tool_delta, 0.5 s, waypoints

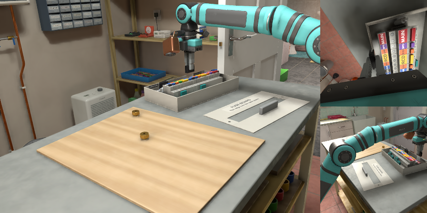R 113 288 1238, 0 100 0, 64 0 -77, 12. Base. Camera 377, -2 35 94, 100 6 0

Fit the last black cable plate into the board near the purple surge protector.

R496501508501513500488 B500500500
